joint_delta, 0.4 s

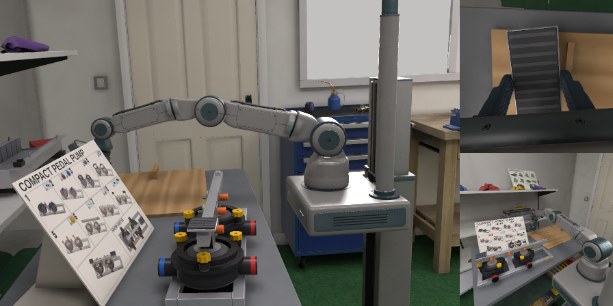R joints 7 70 4 34 0 62 -14, 834 -63 933, 26 4 -96, 14 -99 0, 59. Torso joints 545. Base. Camera 465 1494 1399, -6 -97 -22, -100 7 -4

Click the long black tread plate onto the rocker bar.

R502433520471494618410490 B500500500
